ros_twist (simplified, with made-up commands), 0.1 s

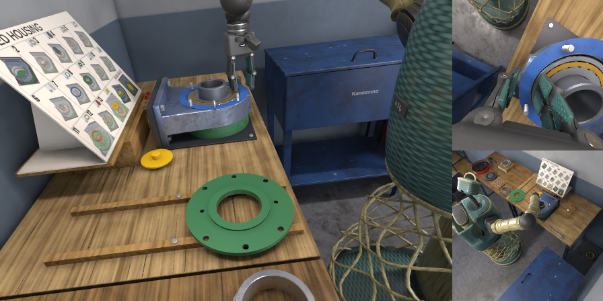R 551 -253 969, 0 -1 -100, 92 39 0, 40. Base. Camera 481 559 1266, 14 -82 -55, -99 -11 -9

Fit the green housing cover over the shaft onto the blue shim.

twist: {linear: {x: -0.003, y: 0.000, z: 0.053}, angular: {x: 0.00, y: 0.00, z: 0.00}}
gripper: {position: 0.040}
cmd_vel: {linear: {x: 0.000, y: 0.000}, angular: {z: 0.00}}
